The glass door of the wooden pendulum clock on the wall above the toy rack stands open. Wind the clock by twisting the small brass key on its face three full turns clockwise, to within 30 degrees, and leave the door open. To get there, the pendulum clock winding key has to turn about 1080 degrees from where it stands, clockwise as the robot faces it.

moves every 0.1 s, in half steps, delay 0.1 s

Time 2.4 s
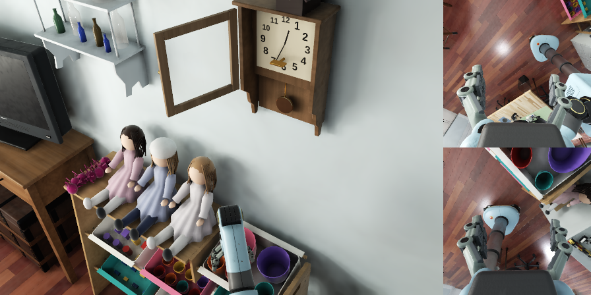C539 R490798464500600499599500515104e501766391 L314666378500600500599500514104e329637305

hold
R501492497506500499500
R499478494514498498500
R499460487525496497500
R501440484533494496500 L501498497
R507426486539492493500
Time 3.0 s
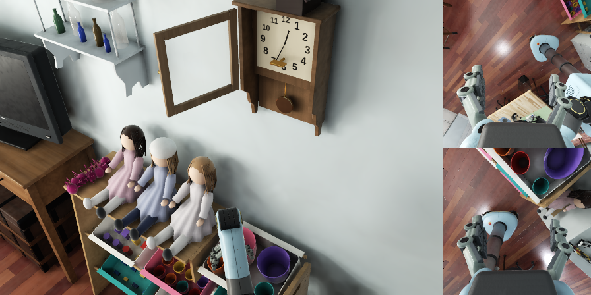C539 R490790462501599515599496517104e499770384 L314666379500600500599500514104e329637305

R511414490539492493500
R517406499538492491500
R521398508538490487500
R525394515535490481500
R529388524531490477500
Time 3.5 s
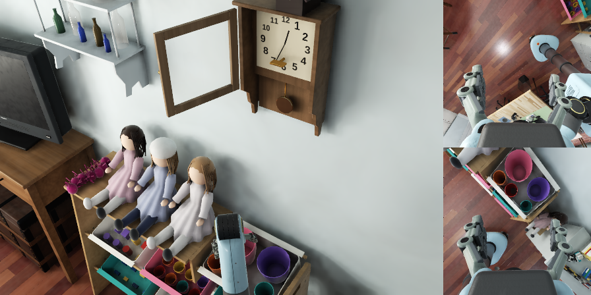C539 R493769462506589544596483521104e497772379 L314666378500600500599500514104e329637305

R531388534528490474500
R532388540524490471500
R532390545521492470500
R531390547518494467500
R531392547515494466500
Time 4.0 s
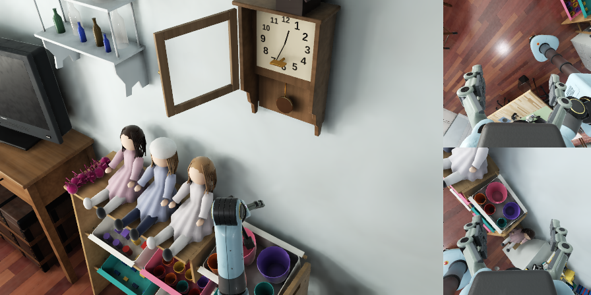C539 R502739473522573564586454522104e492763393 L314666378500600500599500514104e329637305

R530390546514494465500
R530390546513496465500
R526390543511498466500
R526390541510498465500
R525388539510498465500
